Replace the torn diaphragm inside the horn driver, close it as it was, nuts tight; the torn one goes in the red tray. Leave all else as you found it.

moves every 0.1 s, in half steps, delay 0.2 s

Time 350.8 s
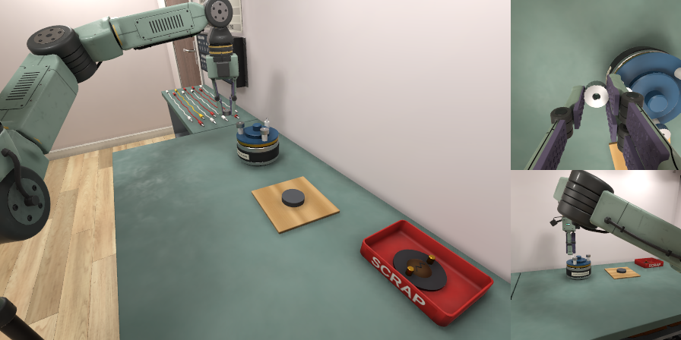C532 R481557437499600500597501525023e399513402

R588502520503408499500
R580504517503422499500
R568510514503438499500
R543522512501458498500
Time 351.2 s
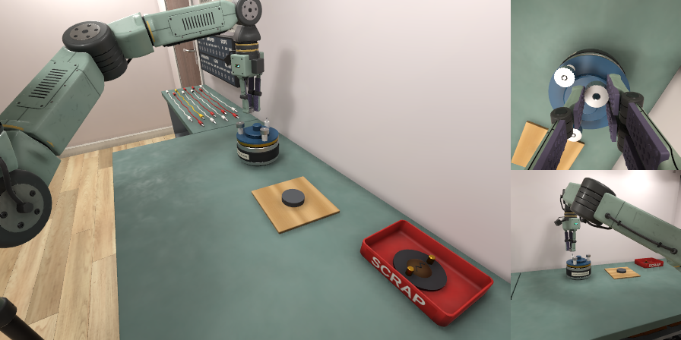C532 R498557441499600499558501581023e419512401

R522530507501476498500
R508522503
R502508501500498500500
hold
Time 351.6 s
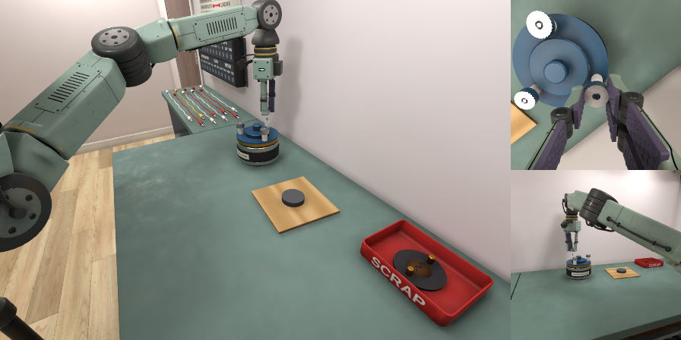C532 R509561443500600500527500596023e431515399

hold
hold
R501500498
R502502497
R504506498
